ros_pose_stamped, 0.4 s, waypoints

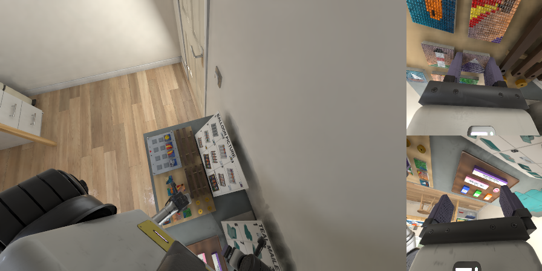R 74 -210 1077, -20 7 -98, -7 -100 -6, 94. L 109 104 843, 0 0 -100, 81 -59 0, 45. Base. Camera 207 31 1794, 30 20 -93, 56 -83 0
right_pose: {position: {x: 0.0744, y: -0.2105, z: 1.0772}, orientation: {x: -0.994, y: 0.031, z: 0.104, w: 0.033}}
right_gripper: {position: 0.0940}
left_pose: {position: {x: 0.1086, y: 0.1035, z: 0.8426}, orientation: {x: 0.891, y: 0.454, z: 0.000, w: 0.001}}
left_gripper: {position: 0.0446}
base: {forward: 0.0000, left: 0.0000, turn_left: 0.000}

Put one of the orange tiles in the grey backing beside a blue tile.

left_pose: {position: {x: 0.1118, y: 0.1080, z: 0.8683}, orientation: {x: 0.896, y: 0.444, z: 0.000, w: 0.001}}
left_gripper: {position: 0.0346}
base: {forward: -0.0001, left: -0.0001, turn_left: 0.000}
